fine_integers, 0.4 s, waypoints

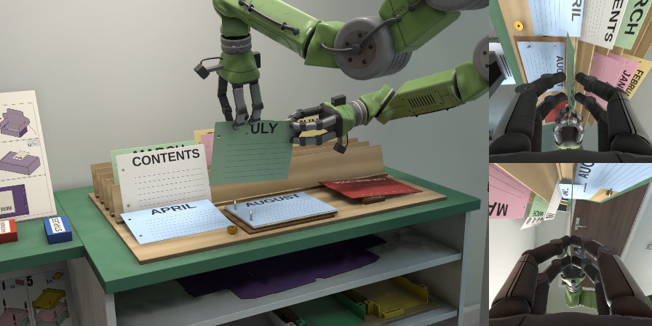R 458 159 990, -1 99 -14, -98 -3 -19, 0, tips 18 -5 145, 18 5 146, -18 6 145, -18 -4 146. L 443 295 1035, 23 -13 -96, 97 4 23, 13, tips 18 15 147, 18 -15 146, -18 -14 146, -18 15 147. Base. Camera -649 799 1257, 88 -41 -25, -43 -90 -3
45769,15882,98993,-14115,11539,10074,0,1819,-526,14501,1842,470,14576,-1842,632,14539,-1842,-378,14564,44264,29469,103470,20141,20596,944,1347,1818,1475,14658,1842,-1472,14643,-1842,-1443,14649,-1842,1492,14685,0,0,0

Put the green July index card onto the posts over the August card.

45751,15898,99020,-13784,12098,10598,0,1838,2460,12386,1842,-3768,10952,-1842,-3497,11128,-1842,3819,10973,43936,29420,105295,19948,20439,1261,1784,1818,1676,14658,1842,-1691,14645,-1842,-1737,14646,-1842,1743,14685,2,3,1
